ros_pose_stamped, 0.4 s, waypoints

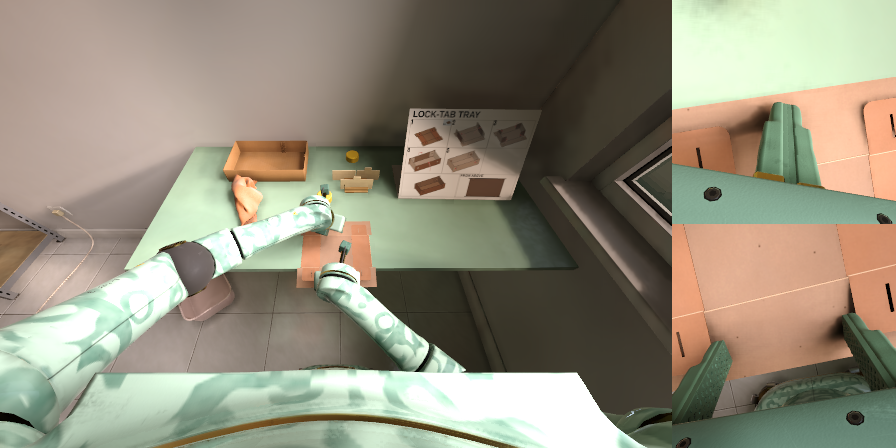R 381 -2 765, 42 1 -91, 0 -100 -1, 85. L 570 13 777, 47 -18 -86, -34 -94 1, 0. Base. Head 0 54. Camera 128 0 1393, 58 0 -81, 0 -100 0
right_pose: {position: {x: 0.3814, y: -0.0016, z: 0.7646}, orientation: {x: -0.977, y: 0.001, z: -0.215, w: 0.003}}
right_gripper: {position: 0.0850}
left_pose: {position: {x: 0.5703, y: 0.0132, z: 0.7768}, orientation: {x: 0.951, y: -0.166, z: 0.256, w: 0.052}}
left_gripper: {position: 0.0000}
base: {forward: 0.0000, left: 0.0000, turn_left: 0.000}
head: {pan: 0.000, tilt: 0.948}

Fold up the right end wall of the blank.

right_pose: {position: {x: 0.3819, y: -0.0016, z: 0.7643}, orientation: {x: -0.976, y: 0.000, z: -0.218, w: 0.006}}
right_gripper: {position: 0.0910}
left_pose: {position: {x: 0.5710, y: 0.0133, z: 0.7772}, orientation: {x: 0.951, y: -0.166, z: 0.256, w: 0.052}}
left_gripper: {position: 0.0004}
base: {forward: 0.0001, left: -0.0005, turn_left: 0.001}
